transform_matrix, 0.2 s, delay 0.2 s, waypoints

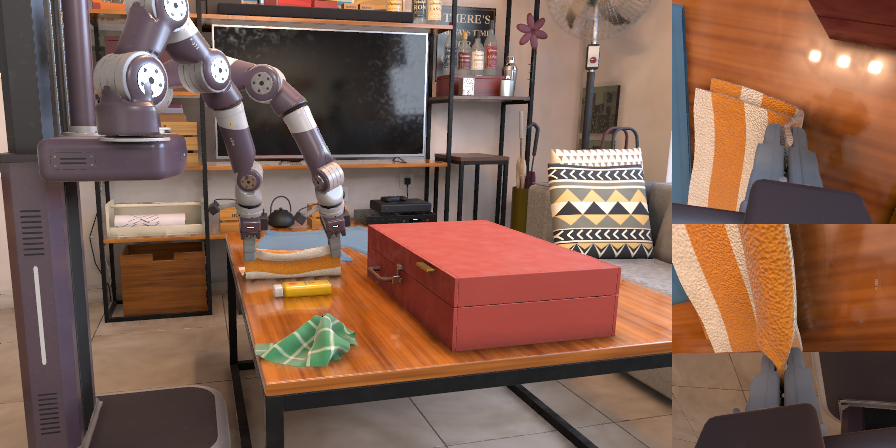R 300 109 76, 1 32 -95, -2 -95 -32, 7. L 529 103 73, 17 32 -93, 0 -95 -32, 7. Base. Camera 169 -1345 423, 24 95 -18, 97 -24 0
right matrix: 1.000 -0.022 0.008 0.300 -0.023 -0.948 0.319 0.109 0.001 -0.319 -0.948 0.076; gripper: 0.007
left matrix: 0.986 -0.002 0.167 0.529 -0.056 -0.946 0.320 0.103 0.158 -0.325 -0.933 0.073; gripper: 0.007
base: 0.000 0.000 0.000

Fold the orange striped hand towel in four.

right matrix: 1.000 -0.023 0.005 0.300 -0.023 -0.938 0.345 0.078 -0.003 -0.345 -0.939 0.044; gripper: 0.001
left matrix: 0.985 -0.005 0.171 0.529 -0.061 -0.944 0.323 0.073 0.160 -0.329 -0.931 0.042; gripper: 0.005
base: 0.000 0.001 0.000
